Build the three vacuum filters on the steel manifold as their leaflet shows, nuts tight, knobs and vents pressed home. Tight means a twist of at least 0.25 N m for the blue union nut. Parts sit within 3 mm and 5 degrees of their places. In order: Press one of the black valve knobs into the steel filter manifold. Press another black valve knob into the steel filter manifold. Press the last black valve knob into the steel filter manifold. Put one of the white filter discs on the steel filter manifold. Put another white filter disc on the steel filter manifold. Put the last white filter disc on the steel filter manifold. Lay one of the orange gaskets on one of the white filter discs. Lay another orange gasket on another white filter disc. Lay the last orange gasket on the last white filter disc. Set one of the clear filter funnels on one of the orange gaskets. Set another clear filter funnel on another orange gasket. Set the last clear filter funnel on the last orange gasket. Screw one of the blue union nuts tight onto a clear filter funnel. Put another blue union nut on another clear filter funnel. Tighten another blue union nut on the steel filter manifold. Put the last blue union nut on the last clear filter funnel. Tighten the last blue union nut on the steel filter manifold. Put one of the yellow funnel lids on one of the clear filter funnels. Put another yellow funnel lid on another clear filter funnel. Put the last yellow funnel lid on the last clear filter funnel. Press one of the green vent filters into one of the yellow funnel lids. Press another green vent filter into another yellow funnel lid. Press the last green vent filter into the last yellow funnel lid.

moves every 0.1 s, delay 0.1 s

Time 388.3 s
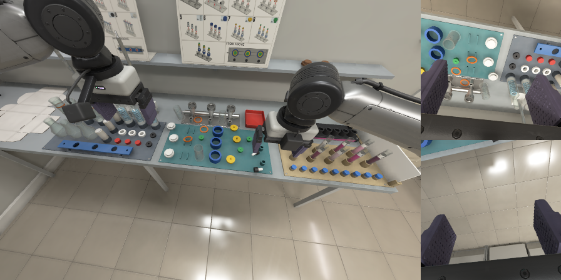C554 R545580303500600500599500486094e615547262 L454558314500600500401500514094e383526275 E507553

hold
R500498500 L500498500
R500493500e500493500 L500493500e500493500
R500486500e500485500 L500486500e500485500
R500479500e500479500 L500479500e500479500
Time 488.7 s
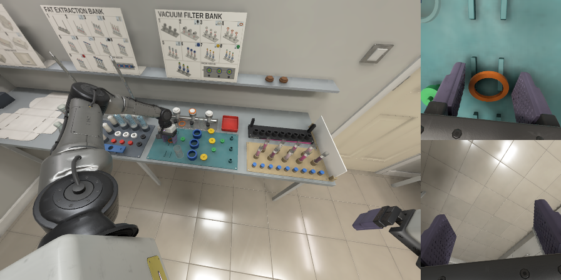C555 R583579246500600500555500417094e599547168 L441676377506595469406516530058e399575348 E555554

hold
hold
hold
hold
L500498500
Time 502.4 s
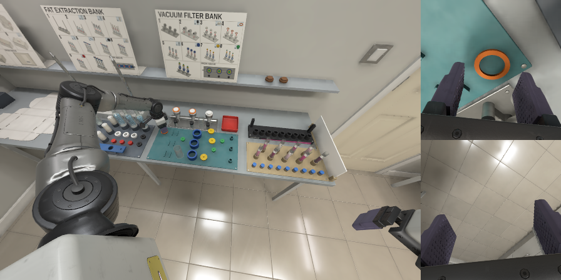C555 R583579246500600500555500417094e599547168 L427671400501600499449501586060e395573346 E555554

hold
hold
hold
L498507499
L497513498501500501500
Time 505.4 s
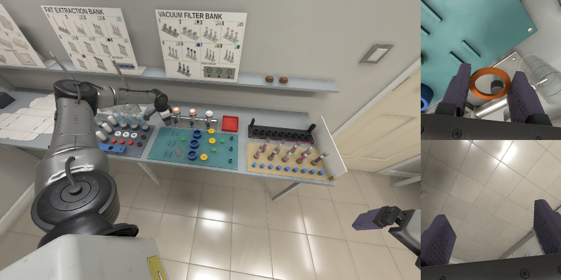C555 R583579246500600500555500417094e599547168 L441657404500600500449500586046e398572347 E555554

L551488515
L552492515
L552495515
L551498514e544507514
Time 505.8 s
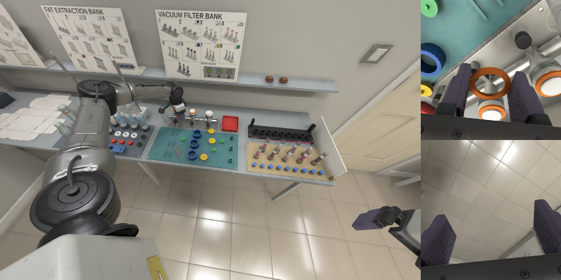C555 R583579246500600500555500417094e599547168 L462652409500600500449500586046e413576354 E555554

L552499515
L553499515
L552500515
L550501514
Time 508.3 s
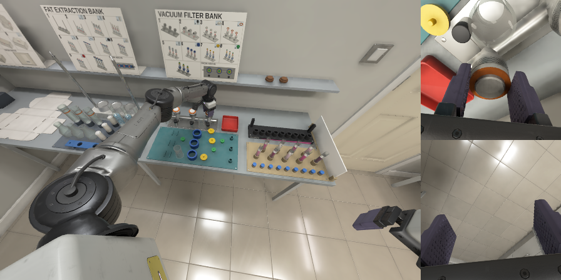C555 R583579246500600500555500417094e599546168 L500657419500600500449500586046e454587356 E555554

hold
hold
hold
hold
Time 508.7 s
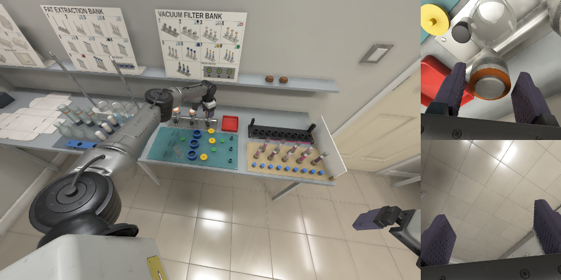C555 R583579246500600500555500417094e599546168 L500658419501600500449500586057e454587356 E555554

L500499500
L500495500
L499491499e496491503
L491487493
L483487486
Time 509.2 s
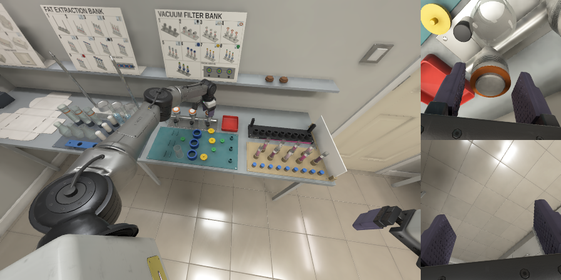C555 R583579246500600500556500417094e599547168 L500656419501600500449500586057e453585357 E555554

L474492479
L473497477
L479502482
L488505489499500500500
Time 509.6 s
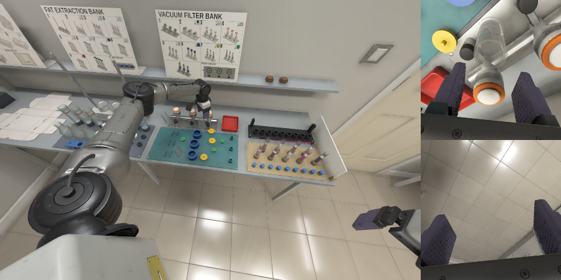C555 R583579246500600500555500417094e599547168 L490653411501600501449500586057e432580358 E555554

L495504495
hold
hold
hold
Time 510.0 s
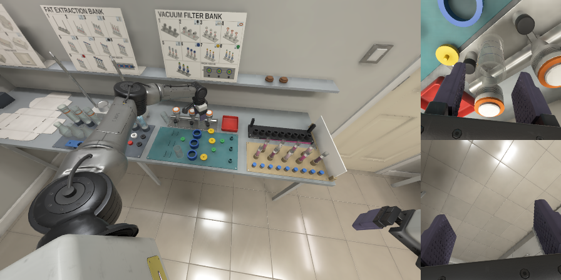C555 R583579246500600500555500417094e599547167 L488654409500600500449500586057e430580357 E555554

hold
L500510500500500501495
L500519500
L501523500
L501521500
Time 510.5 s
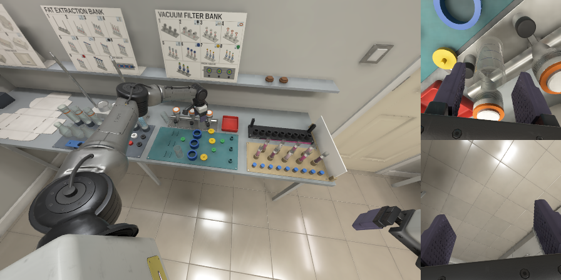C555 R583579246500600500556500417094e599547168 L488659409500600500449500586057e433583357 E555554

L500516500
L500510500
L500504500
hold
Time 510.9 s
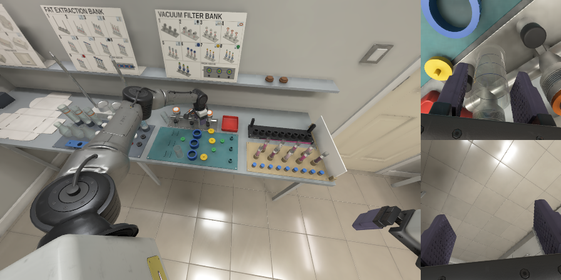C555 R583579246500600500556500417094e599547168 L488665409500600500449500586052e435585357 E555554

hold
hold
L500500500500499500486
hold
hold
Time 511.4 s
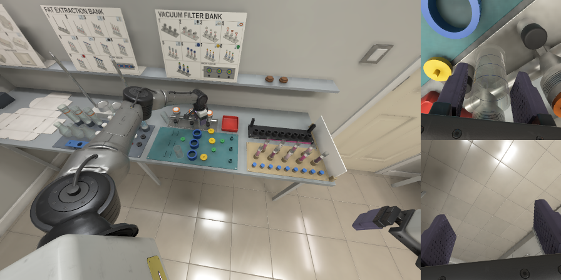C555 R583579246500600500555500417094e599547168 L488665409500600500448500586050e435585357 E555554

hold
hold
L500500500500500500497
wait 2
L500499500
L500493500
L500484501
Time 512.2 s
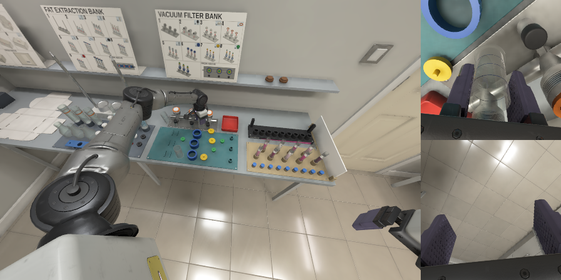C555 R583579246500600500555500417094e599547168 L488665409500600500448500586040e434584357 E555554

L501471501e493485502
L502460502e490481501
L503453503e491481501
L506451505e496483501
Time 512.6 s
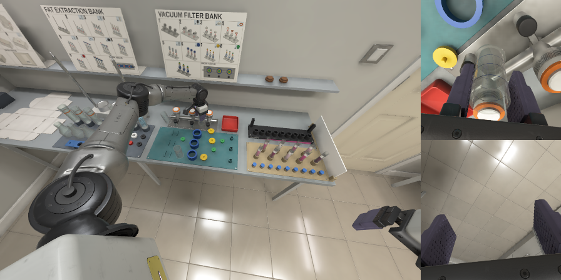C555 R583579246500600500555500417094e599547167 L488651409500600500448500585040e431578358 E555554

L512452510e507486502
L519458516e521489503
L526480521e538496503
L528504522
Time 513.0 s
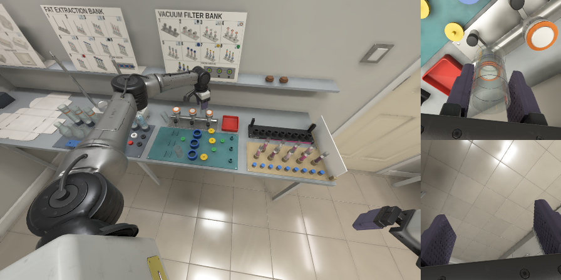C555 R583579246500600500555500417094e599546168 L493634413500600500448500586040e434573358 E555554

L518516514
L507515505
L499509501
hold
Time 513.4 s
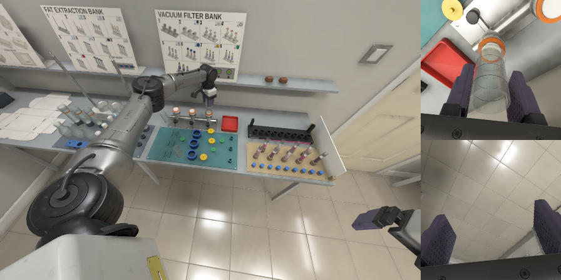C555 R583579246500600500555500417094e599547168 L500638419500600500448500585040e448577358 E555554

hold
hold
L500503501
L500506501
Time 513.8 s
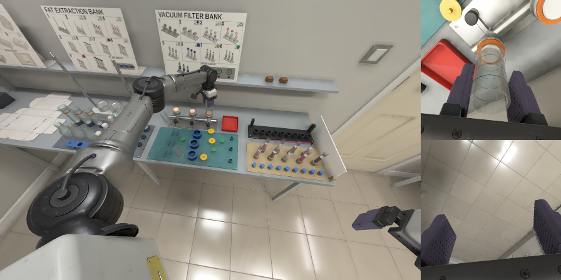C555 R583579246500600500556500417094e599547168 L500638419500600500448500586040e448577358 E555554

L501507501
L501505500
L500504500
L500504500
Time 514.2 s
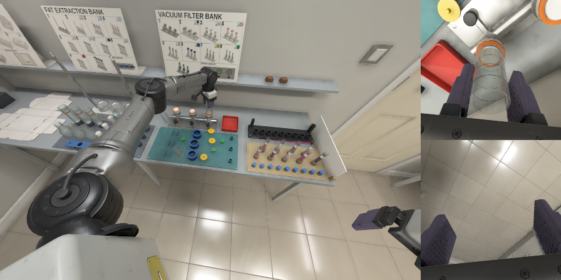C555 R583579246500600500555500417094e599547168 L501641419500600500448500586040e449578358 E555554

L500505500
L500505500
hold
hold
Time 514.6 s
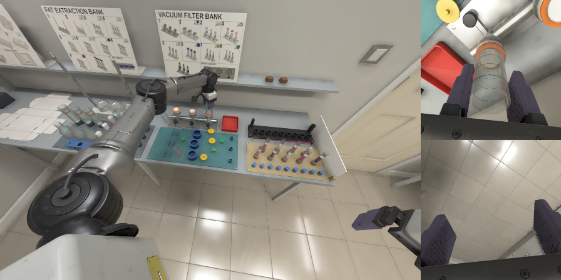C555 R583579246500600500555500417094e599547167 L501642419500600500448500585040e450579358 E555554

L500502500500500500513
hold
hold
hold
hold
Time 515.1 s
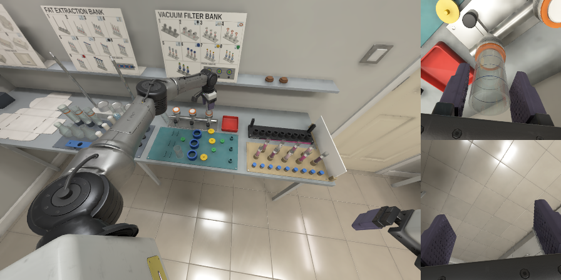C555 R583579246500600500555500417094e599547168 L501643419500600499448500585053e450579358 E555554

hold
L500496500
L500491500
L499482500
L497472501
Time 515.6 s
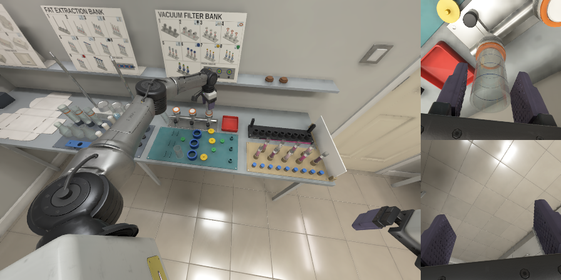C555 R583579246500600500555500417094e599547168 L501641419500600500448500586053e449577358 E555554

L486470501500499499500
L470477500499497498500
L455487500499496497500
L449495500498495497500
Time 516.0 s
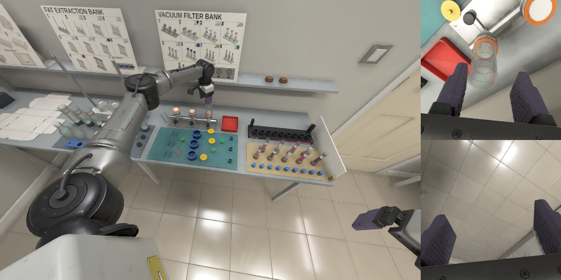C555 R583579246500600500555500417094e599547167 L492630420502600499446502584053e436573359 E555554

L448499501498495497500
L448501501498494497500
L448501501498494496500
L448502500499493496500
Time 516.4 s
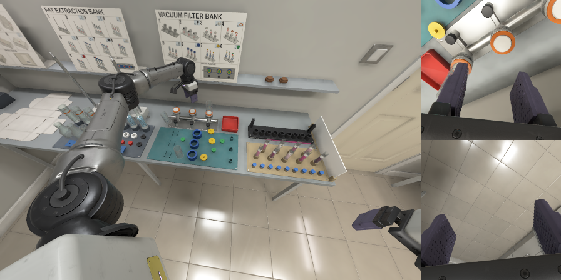C555 R583579246500600500555500417094e599547167 L470629420506600497439506579053e418572356 E555554

L448504501499493496500
L449507501499493496500
L450511501499493496500
L450515500499494496500
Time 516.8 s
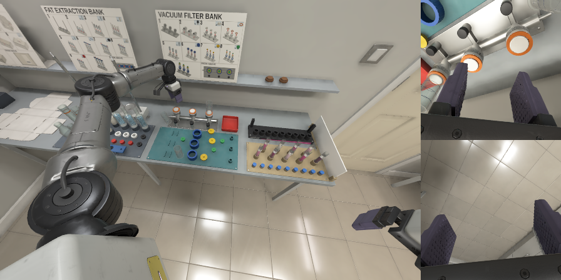C555 R583579246500600500555500417094e599547167 L449631421513599497432511573053e405571351 E555554

L452520501499494496500
L456526501499494496500
L464534501499495497500
L474540500499496497500
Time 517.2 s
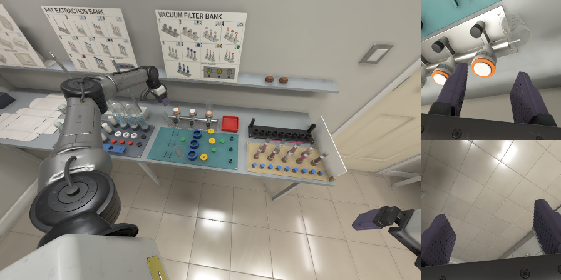C555 R583579246500600500555500417094e599547167 L430641422519598496427517566053e400572348 E555554

L484538500500497498500
L492528500500497499500
L498516501
hold
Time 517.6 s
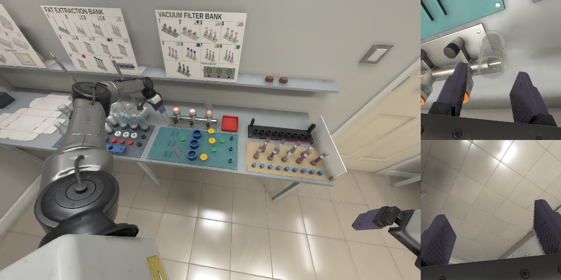C555 R583579246500600500555500417094e599547168 L424655422522598496425519563053e403576350 E555554

L500501500
hold
hold
L502509499
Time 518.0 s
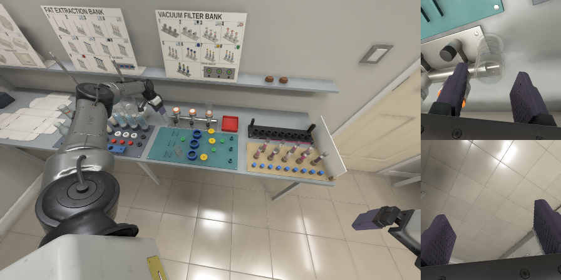C555 R583579246500600500555500417094e599547167 L424655422522598497425519563053e403576350 E555554

L504517498501500500500
L505522497
L504520498
L504515500
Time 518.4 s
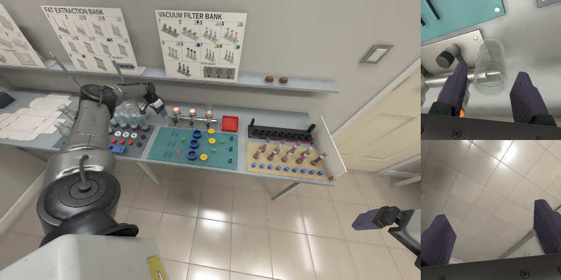C555 R583579246500600500555500417094e599547168 L425662421522598497425518563053e406580351 E555554

L502509501
L501504500
hold
L500500500
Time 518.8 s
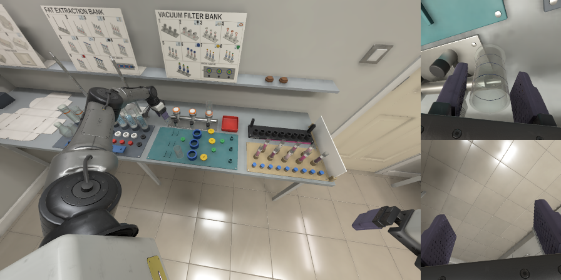C555 R583579246500600500555500417094e599547168 L426666421522598497425518563053e408581351 E555554

hold
L500500500500500500485
hold
hold
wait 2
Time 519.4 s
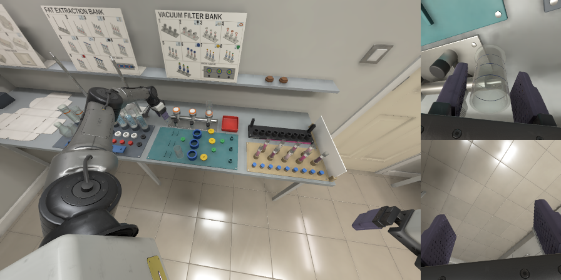C555 R583579246500600500555500417094e599547167 L426666421522598497425518563048e408582351 E555554

hold
hold
L496497497500500500497
L492491494500500501500
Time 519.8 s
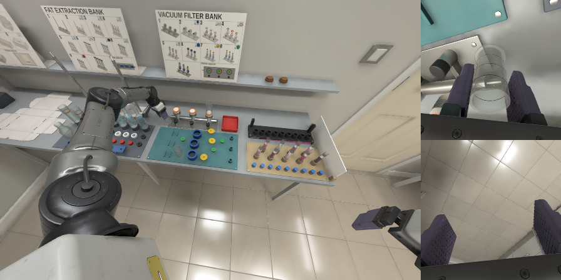C555 R583579246500600500555500417094e599547167 L425665421522598497425518563040e407581351 E555554

L491476494500499502500
L495461496500497503500
L504452501500495506500
L514451505501493508500
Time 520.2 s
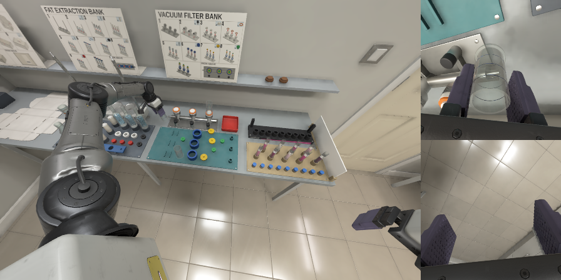C555 R583579246500600500555500417094e600547167 L424651419516599498421514560040e398572347 E555554

L528458510501493509500
L538468514500493509500
L546482516499493508500
L545493515500494507500
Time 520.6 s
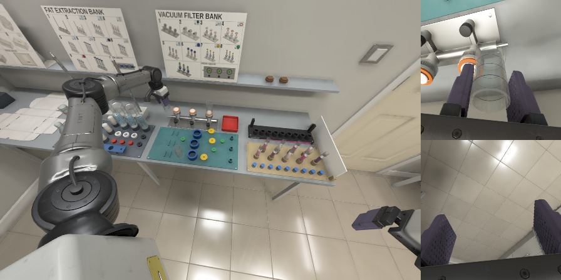C555 R583579246500600500555500417094e599547167 L438637424504600500414503551040e405573351 E555554

L531501510500497504500
L514504505
L502504501
L500502500500500500500
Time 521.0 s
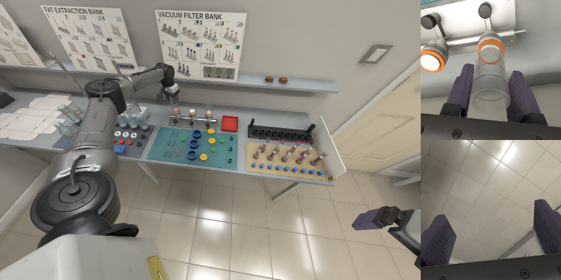C555 R583579246500600500556500417094e599547168 L446638427500600500413500549040e413576354 E555554

hold
hold
L500503501
L500505502
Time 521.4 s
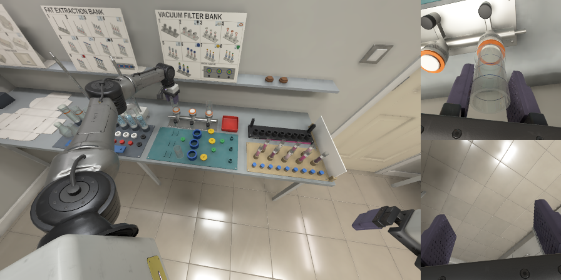C555 R583579246500600500555500417094e599547168 L446638427500600500413500549040e413576354 E555554

L501506501
L500505500
L500505500
L500504501
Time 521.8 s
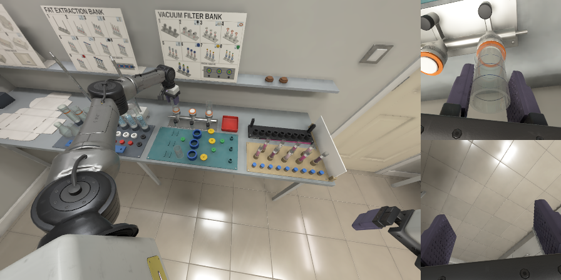C555 R583579246500600500555500417094e599547168 L446641427500600500413500549040e414577354 E555554

L500504500
L500504500
L500503500
hold
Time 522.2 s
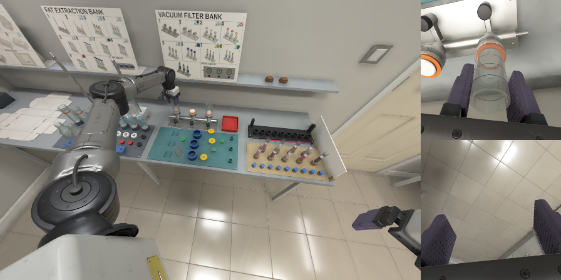C555 R583579246500600500555500417094e599547167 L446642427500600500413500549040e415577354 E555554

L500501500
hold
L500501500500500500513
hold
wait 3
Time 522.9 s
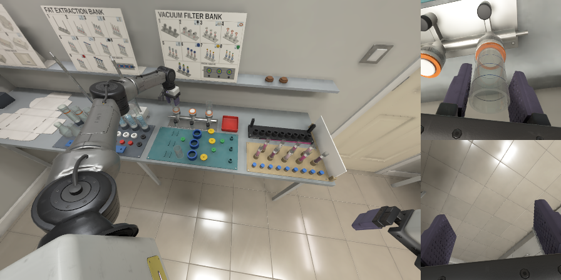C555 R583579246500600500555500417094e599547168 L446642427500600500413500549053e415577354 E555554

hold
L500499500
L500496500
L500491500
L500485500
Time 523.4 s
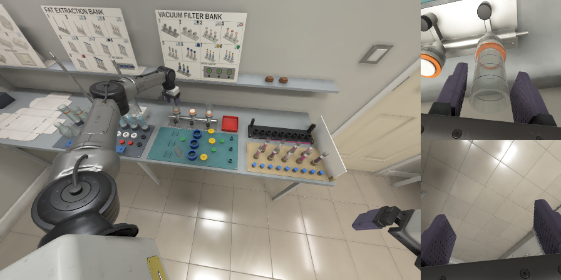C555 R583579246500600500555500417094e599547168 L446641427500600500413500549053e414577354 E555554

L500480498
L501481490
L503485480
L505491469
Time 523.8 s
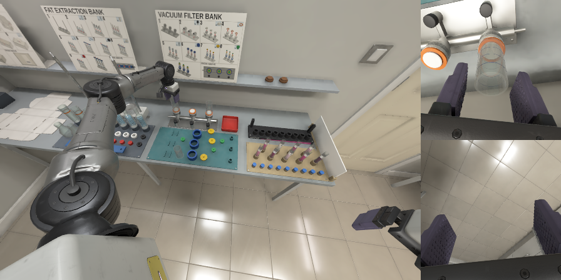C555 R583579246500600500556500417094e599547167 L447634425500600501413500549053e408573352 E555554

L506495461
L507498453
L508500448
L509501446
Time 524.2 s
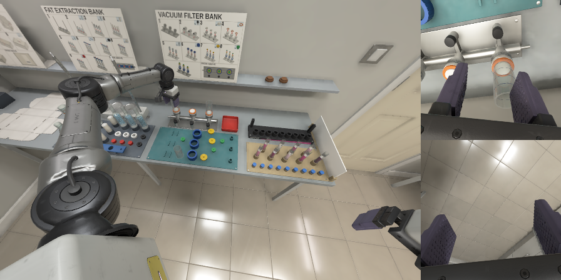C555 R583579246500600500555500417094e599547167 L449632408500600501413500549053e395568346 E555554

L509502445e476492485
L509504446e479495486
L509506445499500500500e482495487
L508509446e486494489
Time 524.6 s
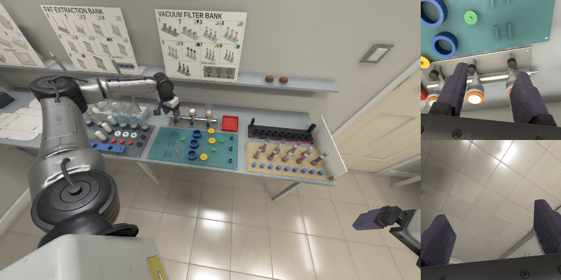C555 R583579246500600500555500417094e599546168 L453632385500600501413500549053e386565340 E555554

L508513447e490496492
L508519449
L508524452
L507532461
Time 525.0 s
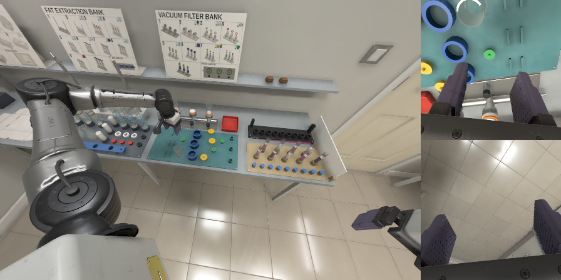C555 R583579246500600500555500417094e599547168 L455639363500600501413499549053e384564338 E555554

L505536471
L503531483
L501522492
L500511499
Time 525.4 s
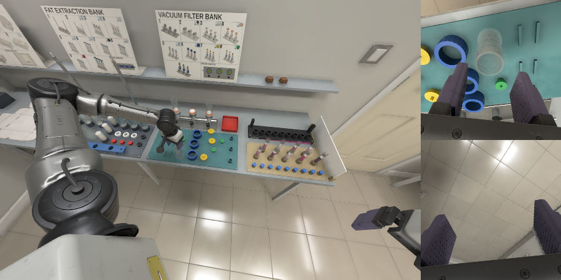C555 R583579246500600500555500417094e599547168 L457652353500600500413500549053e387566341 E555554

hold
hold
L500500500
L500501500
L500509500
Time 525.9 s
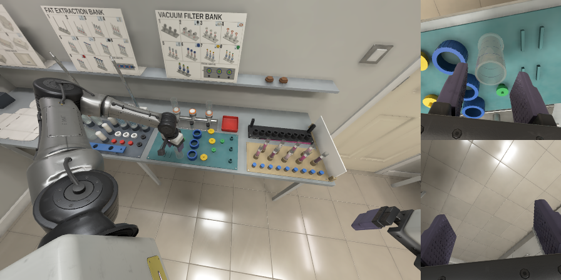C555 R583579246500600500555500417094e599547167 L457654353500600500413500549053e388567341 E555554

L499518500
L499522499
L500522499
L501516500500499500500
